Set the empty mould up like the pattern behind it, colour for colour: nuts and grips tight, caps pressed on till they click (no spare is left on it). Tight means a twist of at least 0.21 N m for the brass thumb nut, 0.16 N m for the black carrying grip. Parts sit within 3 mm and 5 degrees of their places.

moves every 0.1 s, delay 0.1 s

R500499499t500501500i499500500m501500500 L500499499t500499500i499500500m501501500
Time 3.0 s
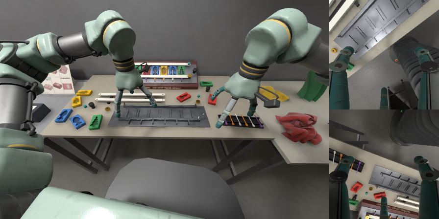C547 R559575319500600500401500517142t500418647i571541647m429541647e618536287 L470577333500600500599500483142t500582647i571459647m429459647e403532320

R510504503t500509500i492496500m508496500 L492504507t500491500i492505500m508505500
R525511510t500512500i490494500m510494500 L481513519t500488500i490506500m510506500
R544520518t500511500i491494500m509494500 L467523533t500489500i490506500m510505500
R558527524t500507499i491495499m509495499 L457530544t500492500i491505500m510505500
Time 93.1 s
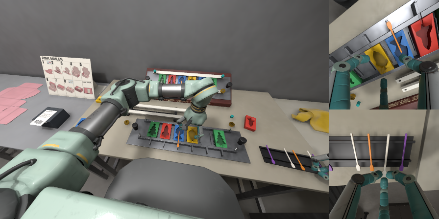C547 R655621279499600500572500430007t500487646i510507646m492505644e643553210 L531615326500600501401500516076t500546647i539477646m461477647e461564333

R423485514500499499500t500503499i498495498 L415497509499499500500e419503497
R417493515500499500500m499500500 L415499509
R416497515 L416499508500499501500
R415499514500499501500i499496498m499501500 L416499508500499501500
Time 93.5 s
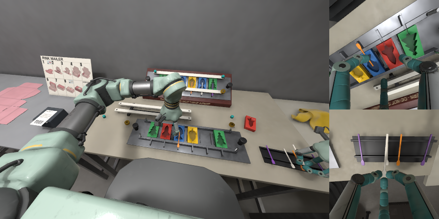C547 R635615283501600500572500431008t500487647i510507646m491505644e644552213 L505613329501600500401501515076t500546647i539477646m460477647e435565333

R415499514i499496499 L416499508500499501500
R414498514500499501500 L415499509
R414498514500499501500t500504498i497496498m501500500 L415499509500498500500
R414498514i495496497m501499500 L415499509
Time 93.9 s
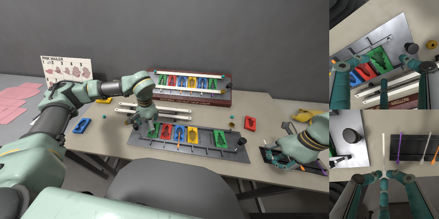C547 R608615289500600500573500432009t500487647i512507647m491506644e645552229 L478614333500600500401500514076t500546647i539477646m460477647e408564325

R415499515500499500500t500503498 L415499509
R415499515500499500500 L416499508
R415499514 L416499508500499501500
R414499514500499501500i497495498 L416499508
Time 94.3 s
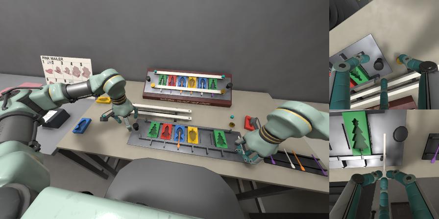C547 R580615294501600500574499432008t500487646i511507646m491505644e639554257 L451614336501600500401501512076t500546647i539477646m460477647e385561310

R415499514 L416499509500498501500
R415499515500499501500t500504499 L416498509
R415498514e425482574 L416498509
R415498514501498501500 L416498508500499500500
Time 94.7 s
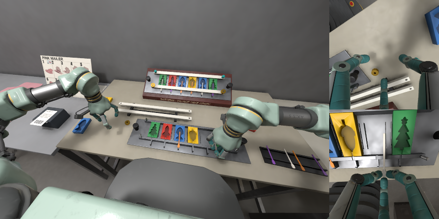C547 R553615299500600500574499433008t500487646i511507646m492505644e622557286 L424614339500600500401500511076t500546647i539477646m460477647e371557293

R416498514 L416499508
R416499514t500503498 L419502508
R416499515500499501500i498496498m499501500 L432511506501499501500
R416499514t500502499i498496499 L448519504
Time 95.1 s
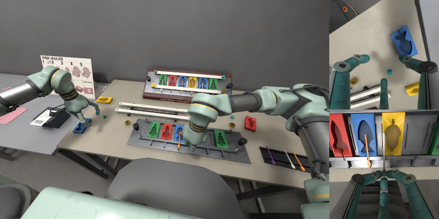C547 R526615305500600500575500434008t500487646i511507646m492505644e596553306 L397614343501600499400501510076t500546647i539477646m460477647e364555280

R417499514500499501500t500503498i497496498 L469518502
R419501513i496495498m501499500
R429508512501499500500t500504498
R442514509 L500499499
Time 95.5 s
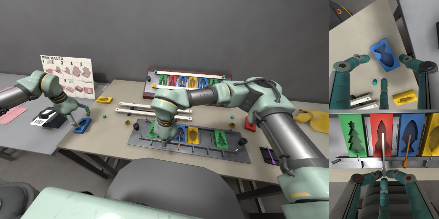C547 R499615310500600499576499435008t500487646i512507647m491505644e569553314 L383620344500600500400500509076t500546647i539477646m460477647e363555277

R464513505501499501500
R482508502
hold
hold
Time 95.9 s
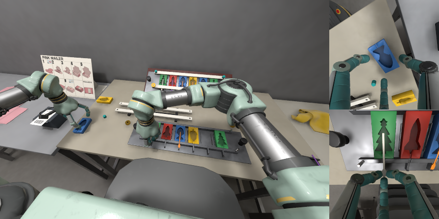C547 R484619313500600500577500436007t500487646i511507647m492504644e554555315 L383620345500600500400500509076t500546647i539477646m460477647e364555277

hold
R501498499
hold
hold
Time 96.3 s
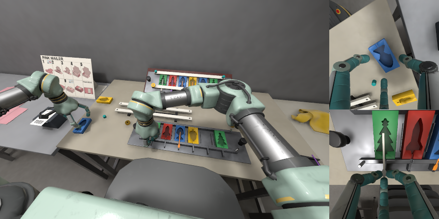C547 R483619313500600500577500436007t500487646i511507647m492504644e553556315 L383620345500600500400500509076t500546647i539477646m460477647e363555277

R503498499 L502498498
L503498498
hold
hold
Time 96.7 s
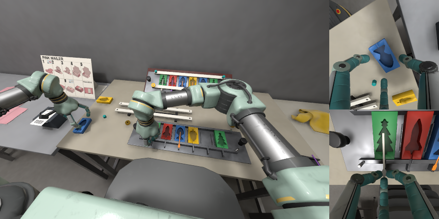C547 R484619313500600500577500436007t500487646i511507647m492504644e554556315 L383620344500600500400500509076t500546647i539477646m460477647e363555277

hold
Ri495496497m497502501
Rm499501500
Rm499501500
Ri496495498m499501500
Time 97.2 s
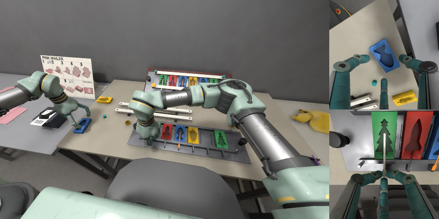C547 R484619313500600500577500436008t500487646i511507646m490505645e554556315 L384620344500600500400500509076t500546647i539477646m460477647e363555277

Ri497495498
hold
Rm498501500
hold
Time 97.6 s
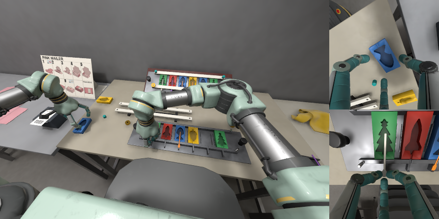C547 R484619313500600500577500436009t500487646i511507647m490506645e554556315 L384620344500600500400500509076t500546647i539477646m460477647e363555277

hold
hold
hold
R501499498
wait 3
R501500498500499500500 L503510497500499500500t500503500i503499501m497499500
R502502497500497500500 L504521495
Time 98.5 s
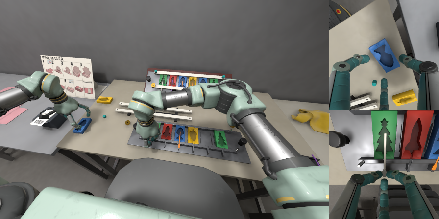C547 R484619313500600500577500436010t500487646i511507647m488507645e554556315 L384620344500600500400500509076t500546647i539477646m460477647e363555277

R502507497 L504527495t500502500
R501511498 L503524496500499500500
R501514498 L502515498
R501515499
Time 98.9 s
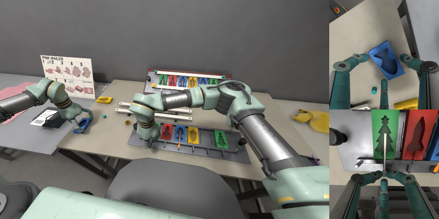C547 R484622313500600500578500438010t500487646i511507647m488507645e554557315 L384628343500600500400500508081t500549647i542476647m458476647e363557277

R501514499
R501512499e498513499
hold
R500503498
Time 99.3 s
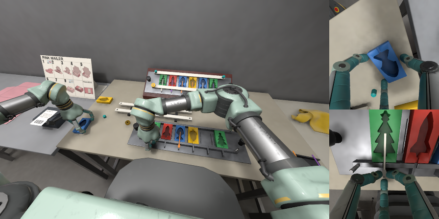C547 R484626313500600500578500438010t500487646i511507647m488507645e554560315 L385629343500600500400500508081t500549647i542476647m458476647e363557277

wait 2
R501499499
hold
Rt500502499i498498499m499500500 Lt500492500i493504500m507504500
R501498499t500499500i499500500m499500500 L500499499t500488500i490506500m510506500
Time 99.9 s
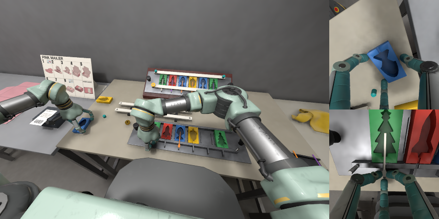C547 R484627313500600500578500438010t500487646i511507647m488507645e554561315 L385629343500600500400500508081t500549647i542476647m458476647e363557277

Rt500498500i501501500m499501500 L500500499t500488500i490506500m510506500
Rt500497500i503501500m498502500 Lt500498499i497502499m503502499
Rt500497500i504502500m496502500 Lt500495498i495505498m505505498
R501498499t500494500i507503500m495503501
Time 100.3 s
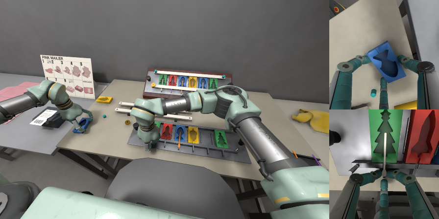C547 R484627313500600500578500438014t500485646i512508647m487508645e554561315 L384629344500600500400500508068t500543647i535478647m464478647e363557277

R501494499 L501498499t500490498i493507498m507507498
R501486499 L501496499
R504476498t500498501m498501501 L501490499t500491499
R511465497 L501483499
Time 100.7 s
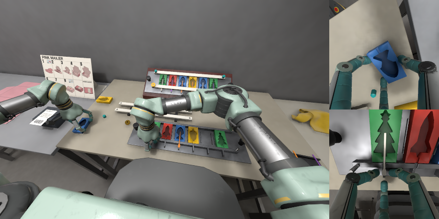C547 R484625313500600500578500438025t500479646i518511647m482510645e554560315 L384629343500600500400500508065t500543646i533479646m466479646e363557277

R527463493 L503471498i496507499m504507499
R550469489500501500500 L508459497
R569480486 L524455496
R580489484500502499500e576496488 L547460494500501500500
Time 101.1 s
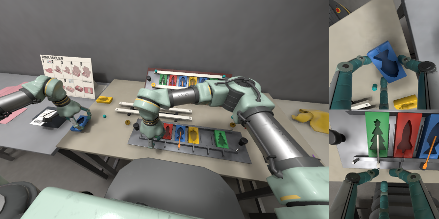C547 R491615311500600500578500438028t500478647i519511647m481511646e562553315 L385622343500600500400500508065t500543647i533480646m466480646e364556276

R584495483e579499481 L568472491
R584498483 L580484490500502500500e514500532
R584499483500501500500 L584493489i497507499m503507499
R583499483 L586496488
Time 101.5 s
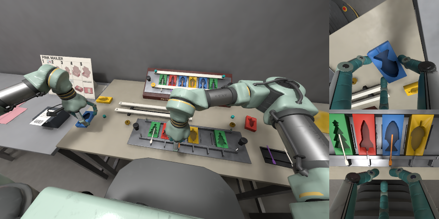C547 R516612306500600501577501437028t500478647i519511647m481511646e587551310 L402612341500600500400500509065t500543647i533480646m466480646e365555281

R584499482500501500500 L586498487499501500500
R584499482499501499500 L587498487
R584499482499502499500 L587498488500502500500
R583499483 L587498489
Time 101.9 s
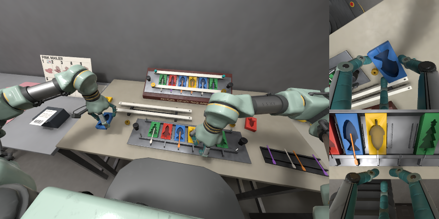C547 R543612301499600501577501436028t500478647i519511647m481511646e613550294 L430611338500600500400500510065t500544647i533480646m466480646e374557296

R583499483 L587498488500502499500
R584499483500501500500 L587498488
R584499482 L587498488
R584499482500502499500 L587498488500501500500
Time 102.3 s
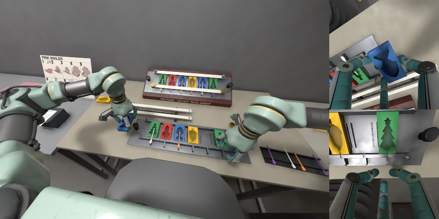C547 R570612295500600500576500435028t500478647i519511647m481511646e634548268 L458611334500600500401500512065t500544647i533480646m466480646e391561314

R583499482 L587499488500502500500
R583499483 L586499488
R583499483500501499500 L586499488
R583498483 L585498488500501499500
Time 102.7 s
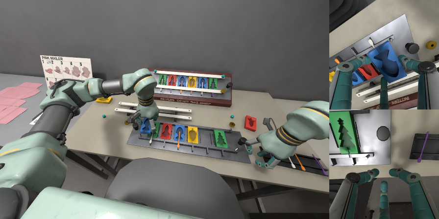C547 R597612290500600500574500433028t500478647i519511647m481511646e644549238 L486611330499600500401499513065t500544647i533480646m466480646e417563328

R582498483500501499500 L585498489
R582498483500501499500 L585498489500502499500
R582498483 L585499489
R582498483500501499500 L585499488
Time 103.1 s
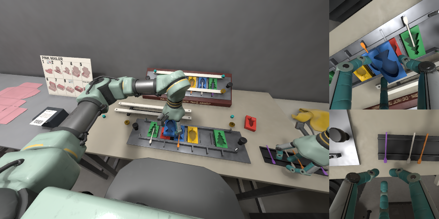C547 R624612285500600500574500432028t500478647i519511647m481511646e645552217 L514611327499600499401500514065t500544647i533480646m466480646e445564334

R582499483500501499500 L585499488501501499500
R582499483 L585500488501501499500
R575505484500501499500 L575509490501502499500
R562514486 L558523492
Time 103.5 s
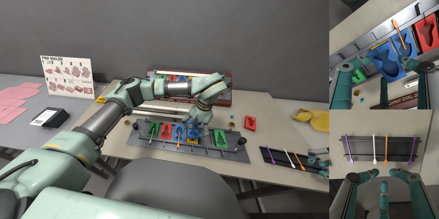C547 R651613280499600500573500431028t500478647i519511647m481511646e643553209 L542611323499600499401500516065t500544647i533480646m466480646e472562330

R542518490500501499500 L537527494
R522513495 L518520497
R508505498
hold
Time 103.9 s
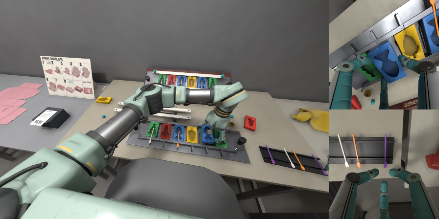C547 R667618276499600500572500431028t500478647i519511647m481511646e643553210 L557619321499600500401499517065t500544647i533480646m466480646e487565324

hold
hold
hold
hold
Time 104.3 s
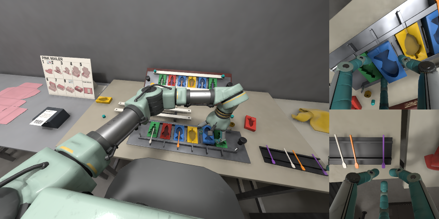C547 R668618276500600500572500431028t500478647i519511647m481511646e643553210 L558619321500600500401500517065t500544647i533480646m466480646e487566324

R497498500 L498499499
L497499499
R496497500
hold
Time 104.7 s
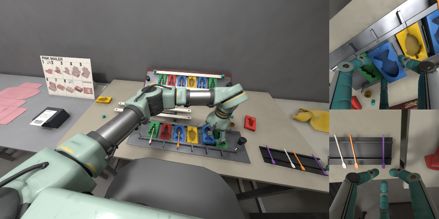C547 R668618276500600500572500430028t500478647i519511647m481511646e643553210 L558620321500600500401500517065t500544647i533480646m466480646e487566324

hold
hold
R499501499t500503500i497498500m502499501 L498499499
R499503499t500504498i496497498m503498499 L498501499i499506499m501506499
R499506499t500506498i494496497m505497498 L498508499t500491498m501505499
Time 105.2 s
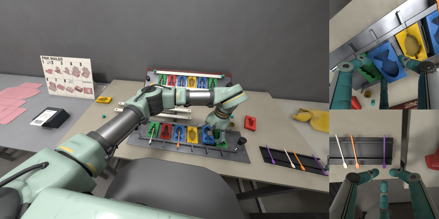C547 R668618276500600500572500431027t500479647i518511647m481511647e643553210 L558620321500600500401500517065t500544647i533480646m466480646e487566324

R499506499t500501499i499499499m501499499 L499515499i499505499
R499507499t500503500i496498499m504498499 L499519500t500492499
R499507499 L499517500m501504500
R499510499500501500500t500502499m503498499 L499511499i499505500
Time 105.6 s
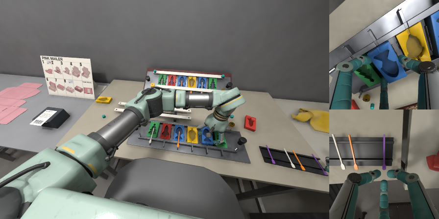C547 R668620276500600500572500431018t500483645i514508645m485509645e643553210 L557624321500600500401500517065t500544647i533480646m466480646e487569323

R499513499t500497501i504502502m497501502
R499515499
R499515499i504502502
R499510499
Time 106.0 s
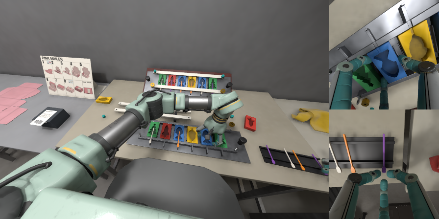C547 R668625276500600500571500430018t500482646i515508646m485508646e643553211 L557627321500600500401500517066t500544647i534480647m466480647e487571323

hold
hold
hold
hold
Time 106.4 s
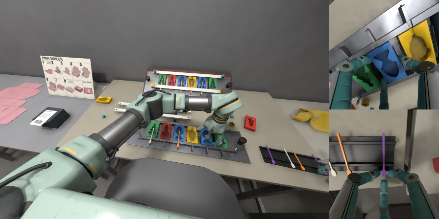C547 R668628276500600500571500430021t500482646i516509647m484509647e644553211 L557627321500600500401500517066t500544647i534480647m466480647e487571323

R498499499t500505500i495498500m505498500 Lt500496500i500502500m500502500
Lt500499500i500500501m501500500
Rt500503500i498499500m502499500 L498498500t500501500i501499500m499499500
R499499499t500503498i495497497m505497497 L498496500t500503500i503499500m497499500
Rt500504498i494496497m506496497 L498489499t500504500i504499500m496499500
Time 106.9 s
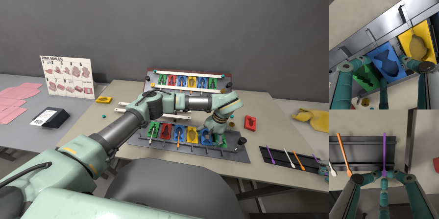C547 R668628276500600500571500430013t500486647i512508647m488507647e644553211 L557627321500600500401500517068t500545647i534479647m466479647e487571323

R499497499 L498479499i503499500
R499490499 L496464500500501500500t500500499m498499500
R497480500i497496499 L491453503500503500500t500498500i503499500m497499500
R490468501t500504499 L472451512500509500500t500498500m498499500
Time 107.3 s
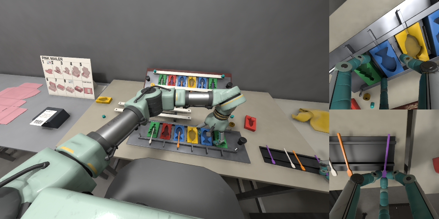C547 R668627276500600500571500430006t500487646i510507646m493504644e643553211 L557620322500600500402500518074t500548647i537478647m462478647e486568324

R477460504i498496498 L451458522500516500500i502499499
R455465508500499500500 L433472531500523500500
R434475512t500502499 L423485536500526500500
R420486514500499500500i499496499m499501501 L419494538500528500500
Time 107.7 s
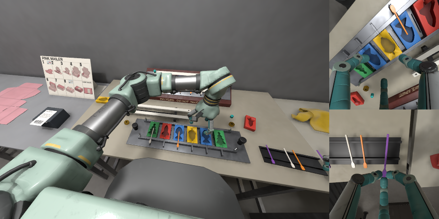C547 R659616278500600500572500430006t500487646i510508646m493504644e643552209 L542608329500600500406500535076t500546647i540477646m461477647e474557330

R414494515500499500500 L418498538499528500500
R412497515 L418498537499529501500e426492504
R412499515500498501500t500502499m499501500 L419498538500529501500
R412499515e504499546 L419499538500529501500
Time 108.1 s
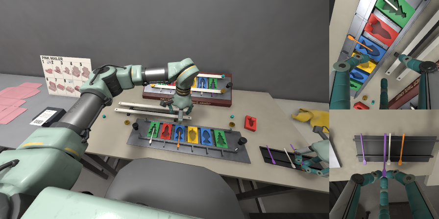C547 R633614283501600500572499431007t500487646i511507646m493504645e644552212 L517607342500600500422501563076t500546647i540477646m461477647e449553334

R411498516i499497499 L418499538500528500500
R411498516500499501500i498497499 L418498538500528500500
R411499516t500503499i497497498m501499500e492497577 L417499538500528500500e459492491
R411499515500499500500t500504498i496496497 L418499538500529500500e446491482
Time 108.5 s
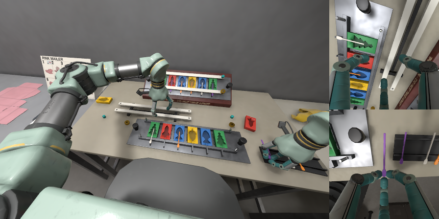C547 R605615289500600500574500432008t500487646i511507647m492505645e645552229 L491607355500600500446501584076t500546647i540477646m461477647e426550332

R412499515500499500500m502499499 L418499538501529500500
R412498515i497496498 L418498538501529499500
R411498515500499501500t500503499 L418498538501529500500
R411499515 L418499538500529500500
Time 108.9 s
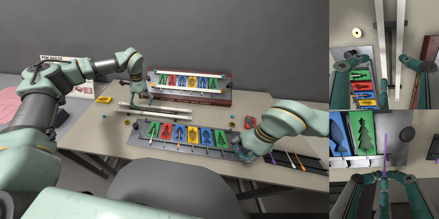C547 R577614295501600500574499433006t500487646i511507646m494504644e639551257 L465607368501600500475501597076t500546647i540477646m461477647e410547326

R412499515500499501500t500504499i497495498 L419499537500529500500
R412499515500499501500 L425499534501527500500
R412499515500498501500t500503498 L434498529501523501500
R412499515i498496499m499500501 L455498520501516501500
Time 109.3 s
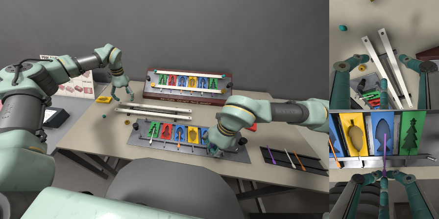C547 R548614300501600500575499434006t500487646i511507646m494504644e620554287 L440607380501600499506501600076t500546647i540477646m461477647e401544321

R412499515t500502499m498501501
R412499515501499501500m499500501
R415501514t500503499i497496498 L500498499
R425507512501499501500
